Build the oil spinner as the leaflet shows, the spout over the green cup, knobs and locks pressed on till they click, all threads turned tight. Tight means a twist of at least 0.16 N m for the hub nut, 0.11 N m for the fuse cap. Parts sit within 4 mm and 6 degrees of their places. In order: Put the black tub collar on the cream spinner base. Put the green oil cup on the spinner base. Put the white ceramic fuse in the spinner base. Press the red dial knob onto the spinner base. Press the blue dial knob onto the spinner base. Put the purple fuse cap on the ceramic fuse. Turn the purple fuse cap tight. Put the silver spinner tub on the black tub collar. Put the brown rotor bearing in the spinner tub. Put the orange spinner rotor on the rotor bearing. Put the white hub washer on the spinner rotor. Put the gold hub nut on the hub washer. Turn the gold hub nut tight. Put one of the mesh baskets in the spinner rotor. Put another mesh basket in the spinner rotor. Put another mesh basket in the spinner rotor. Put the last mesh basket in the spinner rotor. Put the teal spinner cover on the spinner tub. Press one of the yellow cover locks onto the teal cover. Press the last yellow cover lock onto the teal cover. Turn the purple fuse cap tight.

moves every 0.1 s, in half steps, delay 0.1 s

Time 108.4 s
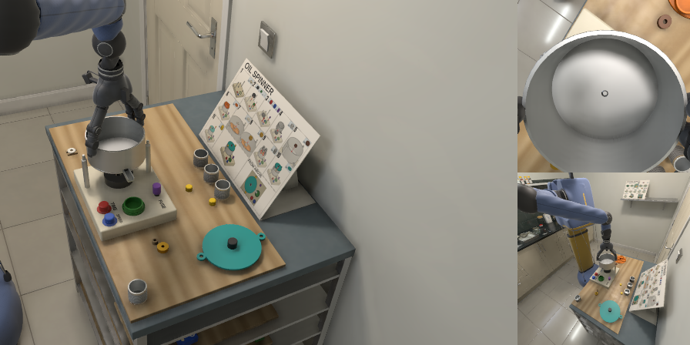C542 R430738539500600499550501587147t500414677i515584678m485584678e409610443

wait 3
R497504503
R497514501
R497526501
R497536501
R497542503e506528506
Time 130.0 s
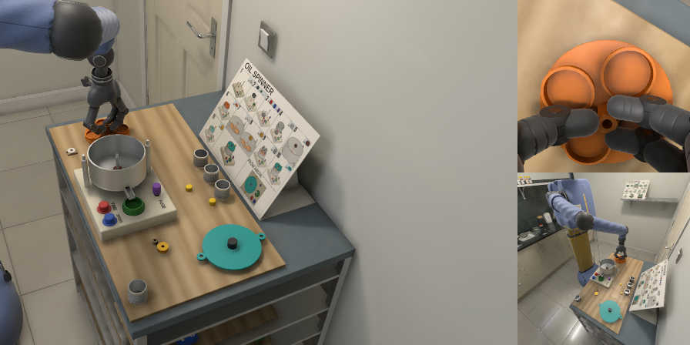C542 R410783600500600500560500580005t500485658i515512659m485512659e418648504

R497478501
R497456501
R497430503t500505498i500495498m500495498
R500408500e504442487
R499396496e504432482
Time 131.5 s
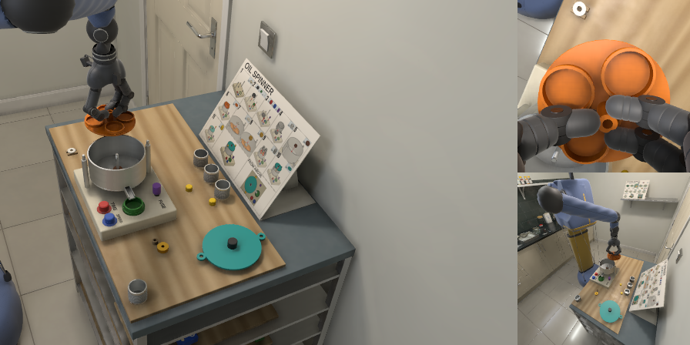C542 R422744563501600500560499580004t500485658i515511660m485512660e416613464

R527500412e478500421
R522502429e481500439
R515504450m500494497e486502459
R507506473
R503504486
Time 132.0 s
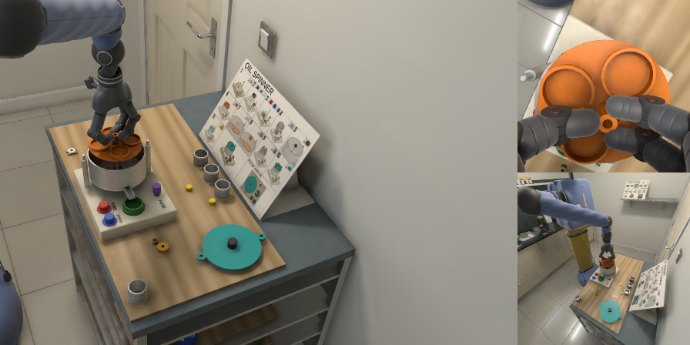C542 R429745540500600501559499580003t500485658i515511660m485512660e410613445

hold
hold
hold
R497498503501496498500
R497500503504494495500
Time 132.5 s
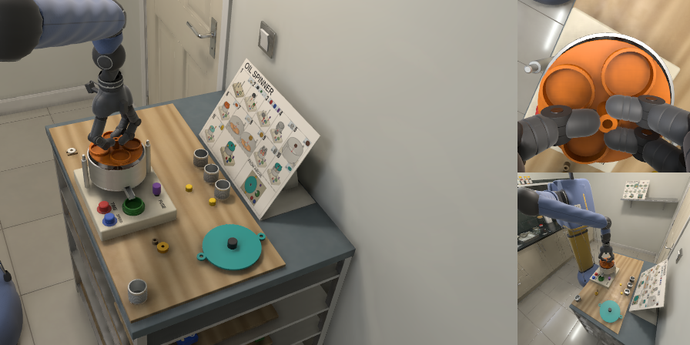C542 R430746538500600500559500580003t500485658i515511660m485511660e410613443

R497500501506496496500
R498500499506496496500
R497506501
R497512503
R497512503
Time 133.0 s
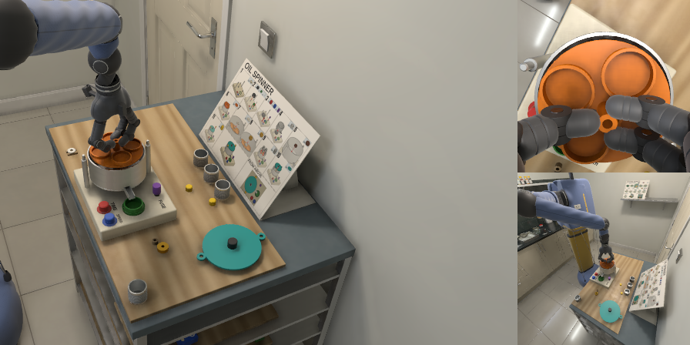C542 R430748538503600504556495583003t500485658i515511660m485511660e409614440

R497510503
R497508501
R497506501
hold
hold
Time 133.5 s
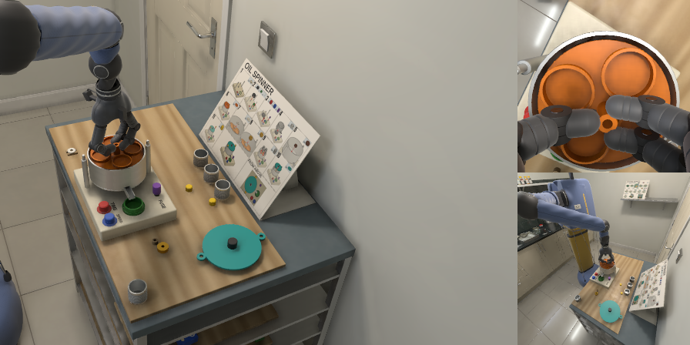C542 R430751538503600504556495583003t500485658i515511660m485511660e409617440

hold
R497504501
R497514501
R497528501e503518503
R497534503
R497530501
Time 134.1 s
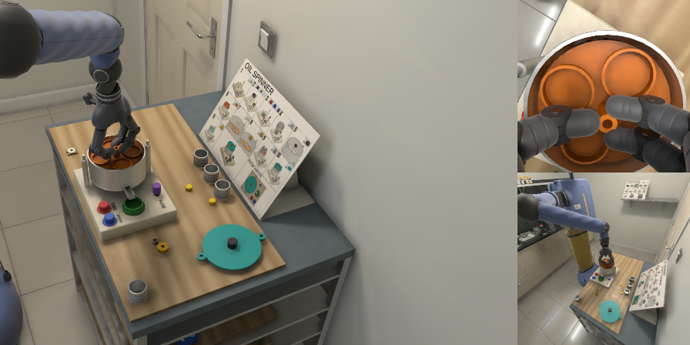C542 R430755538503600504556495583003t500485658i515511660m485511660e410619441

R497524501
R497516501
R497510501501500498500
R497502501
hold
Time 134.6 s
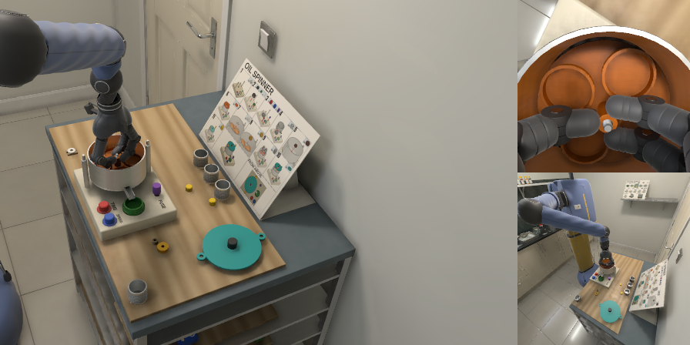C542 R430761538504600504556495583003t500485658i515511660m485511660e410624442

hold
R497498503t500502499i500498499m500497498
Rt500500501i500499500m500499500
Rt500499500i500502500m500502500
Rt500498500i500503500m500503500
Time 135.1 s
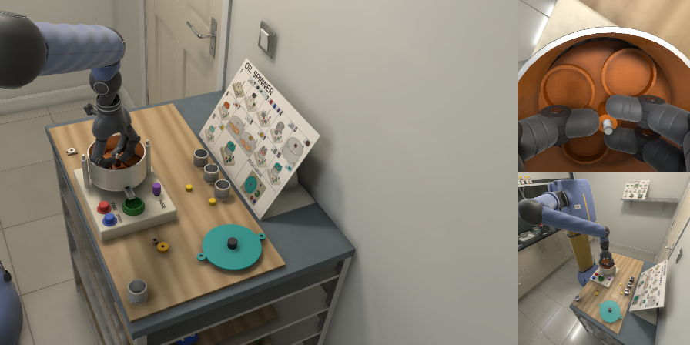C542 R430762539504600504556494583004t500485659i515511660m485512660e410624442

Rt500496499i500504499m500504499
hold
Rt500499500i500504500m500503500
hold
hold
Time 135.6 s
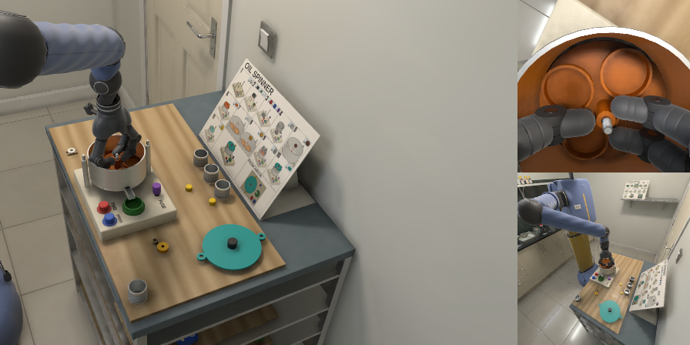C542 R430762539504600504556494583013t500481658i515516660m485516660e410624442

hold
R497486501t500491500i500507500m500508500
R497472503t500488500i500508500m500509500
R490456509t500491500i500507500e499472504
R479446518499500502500t500498500
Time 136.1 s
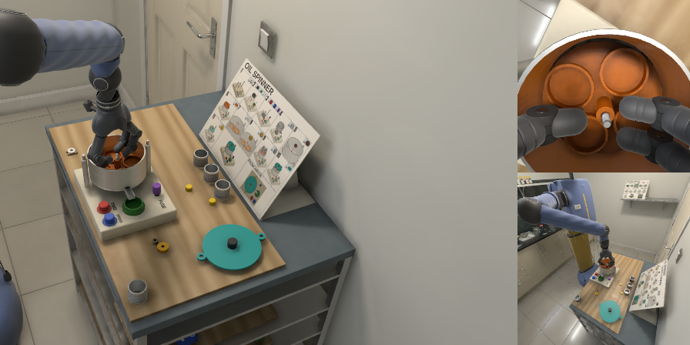C542 R429758539504600504556494582029t500472659i515524660m485524660e410622441

R458452537497500501500
R440468554497500501500
R423486571497500501500t500501500e520500559
R413502578e523510575
R408516581497500503500e525522589
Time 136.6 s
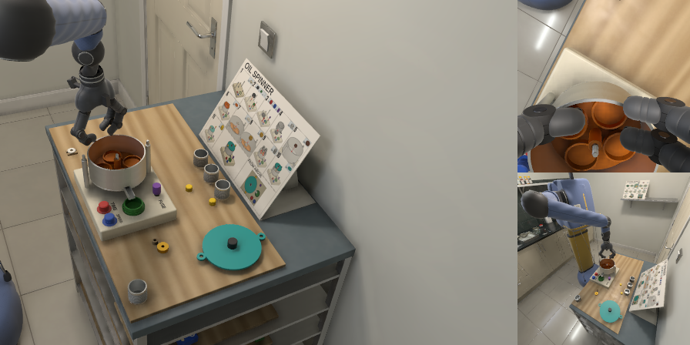C542 R415750551503600503556496583031t500472659i515526660m485526660e413617450

R409526581e524532592
R416540573e519542587
R426552564499500502500e515554581
R440564552e511562569
R455570540499500502500e507562553
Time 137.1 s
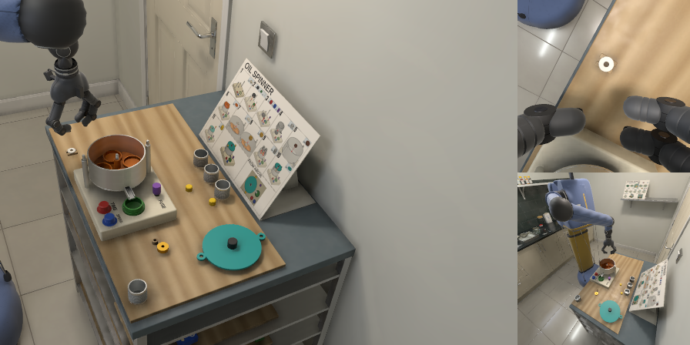C542 R393761570501600501556498583031t500472659i515526660m485526660e418625475

R471566524499500502500
R485554512
R492538506
R495522503500500500500
R497508501
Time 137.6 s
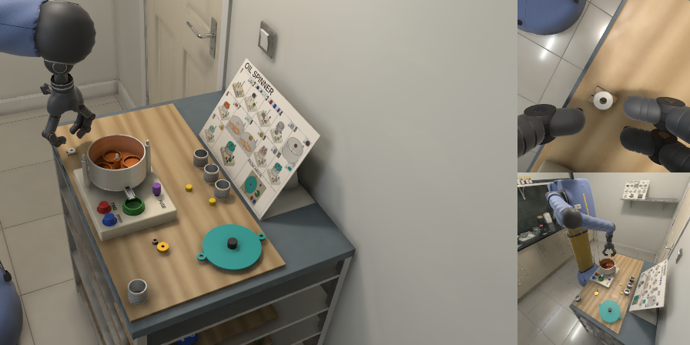C542 R388776575500600500556500583031t500472659i515526660m485526660e419639485

hold
hold
hold
R497508501
R497518501
R497532501e499520502
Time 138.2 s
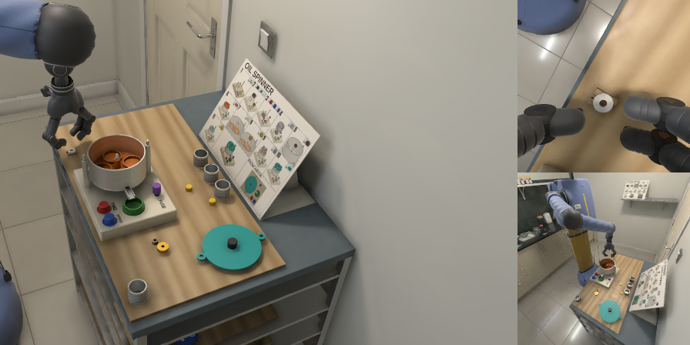C542 R388778575500600500556500583031t500472659i515526660m485526660e419640485

R497538501
R497532501
R497518501
R497508501
hold
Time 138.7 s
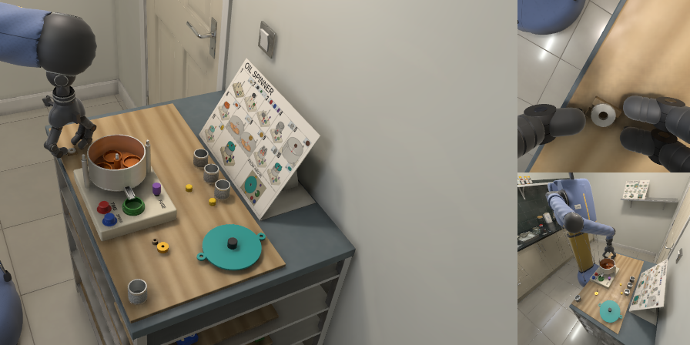C542 R388786575500600500557500583031t500472659i515526660m485526660e419646487

hold
hold
Rt500505500i500495500m500495500
hold
Rt500504500i500495500m500495500
Rt500503500i500495500m500495500
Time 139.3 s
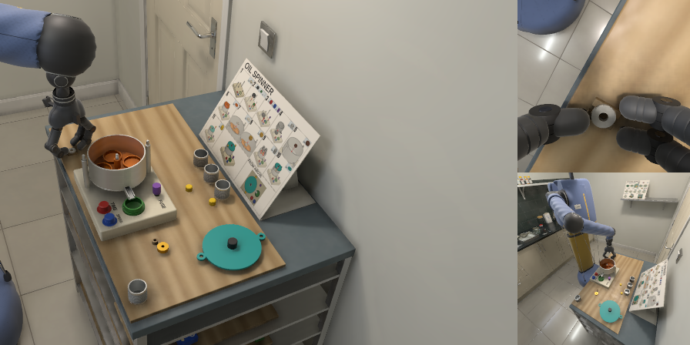C542 R388786575500600500556500583023t500477659i515522660m485522660e419646486

Ri500495500m500495500
Rt500503500i500495500m500495500
Rt500504500i500495500m500495500
Rt500504500i500495500m500495500
Rt500504500i500495500m500495500
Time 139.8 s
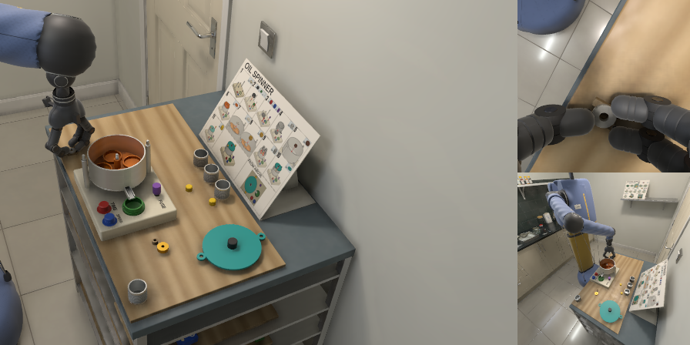C542 R388786575500600500556500583011t500481659i515515660m485515660e419646486

Rt500500499i500499499m500499499
Rt500501498
Rt500502498
hold
hold
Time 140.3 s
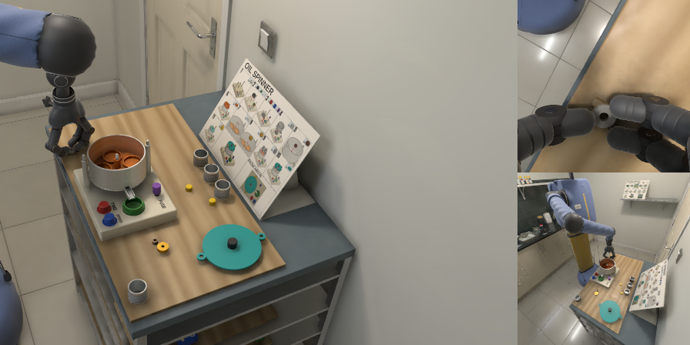C542 R388786575500600500556500583011t500481659i515514660m485514660e419646486

R497486501
R500470500
R505444497
R511422491e502442475
R527408477
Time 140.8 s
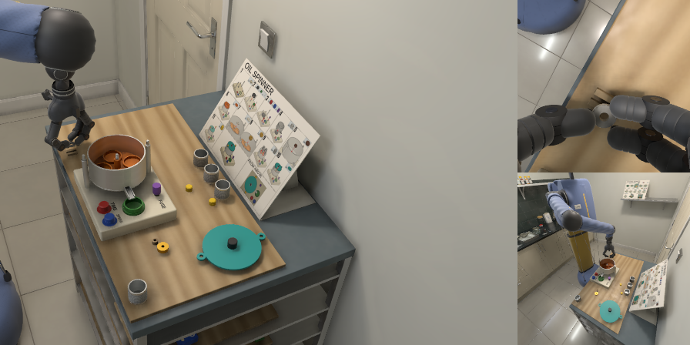C542 R389777574500600500556499583011t500481659i515514660m485514660e419642485

R542406461e495422439
R560412448
R573420438
R580430432
R583438429e477450412
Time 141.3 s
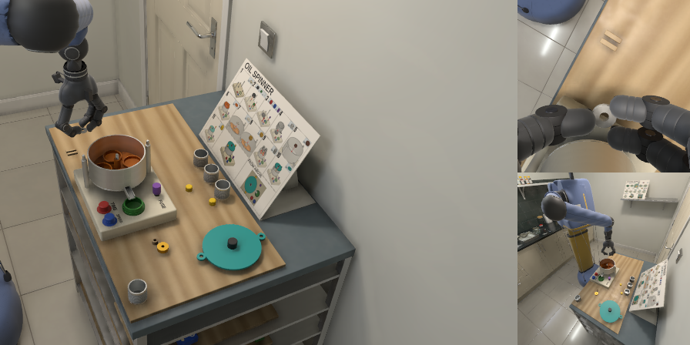C542 R404755561501600501556499583011t500481659i515514660m485514660e417623468

R582450431e476458420
R579460434e477468431
R568480443e481486443
R556498453e487502458
R537524466e495518477
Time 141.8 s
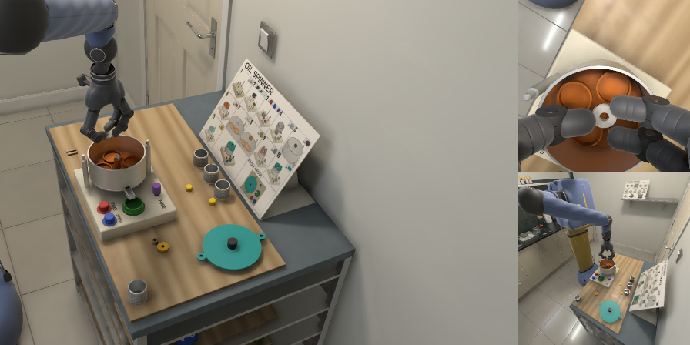C542 R425745543500600501556499583011t500481659i515514660m485514660e411613448

R524536479e499522489
R511532491
R502520501
R497508503
R496502501
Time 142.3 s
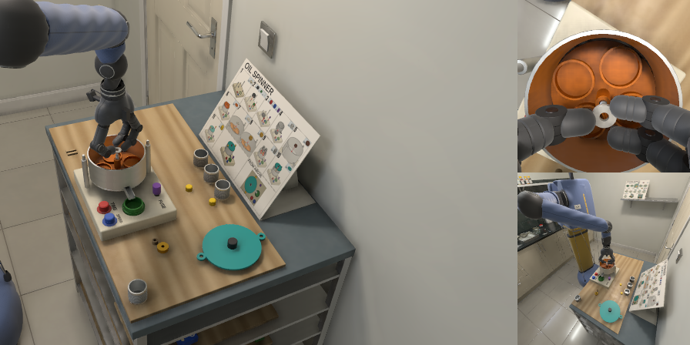C542 R430753539500600500556500583011t500481659i515514660m485514660e411617445

hold
hold
R497500501503500497500
R497504501504500495500
R496508499
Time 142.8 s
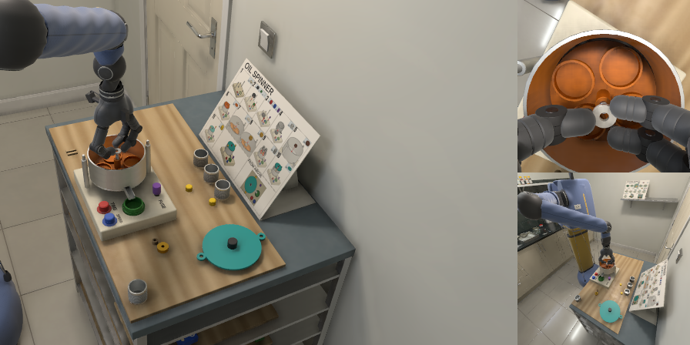C542 R430753539502600501557498582011t500481659i515514660m485514660e411617444

R496510501
R497510503
R499508504
hold
hold
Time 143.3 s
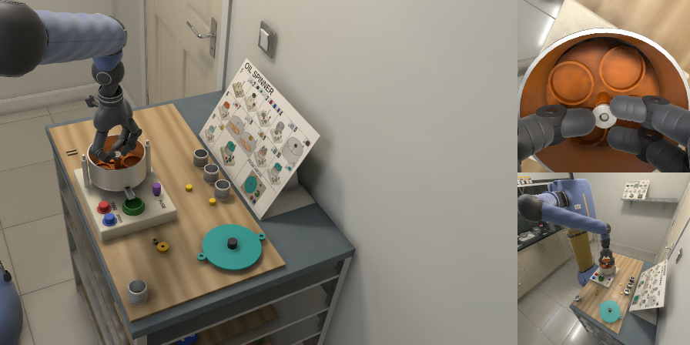C542 R430756539502600502556497583011t500481659i515514660m485514660e411620443

hold
R497504501
R497510501
R497512503
R497510503
hold
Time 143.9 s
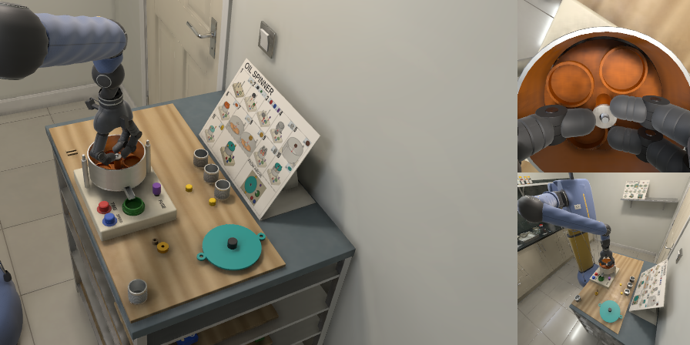C542 R430758539502600502556497583011t500481659i515515660m485514660e411621444

hold
hold
R497498501t500501500
Rt500500499i500499500m500499500
Rt500498500i500502500m500502500
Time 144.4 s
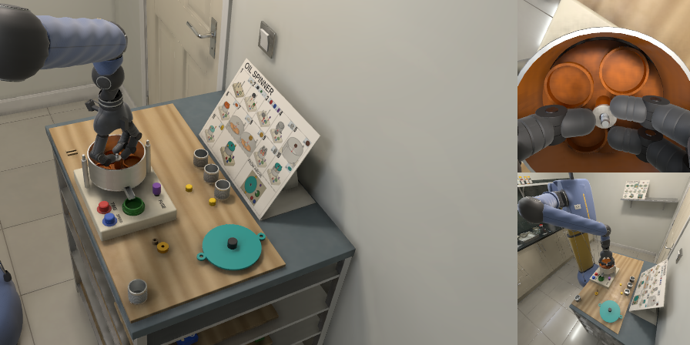C542 R430759539503600502556497583011t500481659i515514660m485514660e411622444

Rt500497500i500503500m500503500
Ri500505500m500505500
Rt500499500
hold
hold
hold
